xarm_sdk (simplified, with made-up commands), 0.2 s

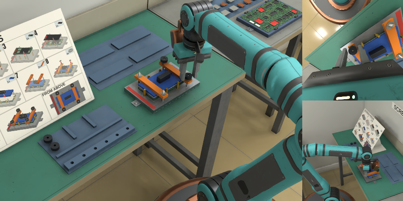R 356 -53 61, -1 0 -100, 25 97 0, 33. Camera -451 742 984, 57 -46 -68, -58 -81 6
arm.set_servo_cartesian([355.7, -52.8, 61.3, -179.8, -0.3, 165.4])
arm.set_gripper_position(258)

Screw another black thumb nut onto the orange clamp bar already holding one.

arm.set_servo_cartesian([355.2, -52.5, 61.1, -179.9, 0.3, 198.9])
